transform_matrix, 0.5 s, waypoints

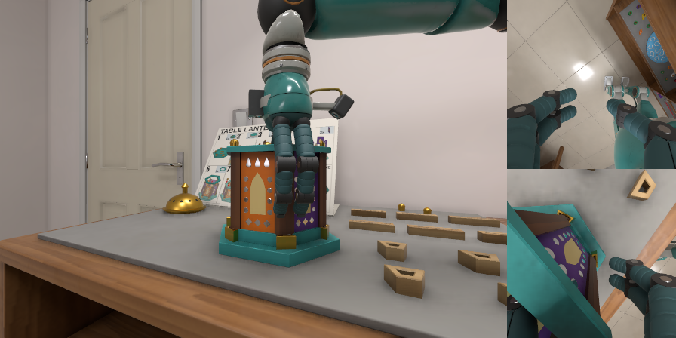R 417 -189 85, 1 0 -100, -94 33 -1, 41, tips 0 -30 146, 12 29 147, -12 29 147. L 326 324 236, 0 0 -100, 0 -100 0, 35, tips 0 27 145, 12 -25 146, -12 -25 146. Base. Head -25 0. Camera 180 -37 122, 91 -42 0, -42 -91 0
right matrix: -0.334 -0.942 0.013 0.417 -0.942 0.334 0.005 -0.189 -0.009 -0.011 -1.000 0.085; gripper: 0.041; thumb: 0.000 -0.030 0.146; index: 0.012 0.029 0.147; middle: -0.012 0.029 0.147
left matrix: 1.000 0.001 0.001 0.326 0.001 -1.000 0.000 0.324 0.001 0.000 -1.000 0.236; gripper: 0.035; thumb: 0.000 0.027 0.145; index: 0.012 -0.025 0.146; middle: -0.012 -0.025 0.146
base: 0.000 0.000 0.000
head: -0.430 0.000

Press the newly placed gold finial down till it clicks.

right matrix: -0.335 -0.942 0.011 0.417 -0.942 0.335 0.004 -0.189 -0.008 -0.009 -1.000 0.081; gripper: 0.042; index: 0.012 0.030 0.146; middle: -0.012 0.030 0.146
left matrix: 1.000 0.001 0.000 0.327 0.001 -1.000 0.000 0.323 0.000 0.000 -1.000 0.235; gripper: 0.036; index: 0.012 -0.026 0.146; middle: -0.012 -0.026 0.146
head: -0.420 0.000
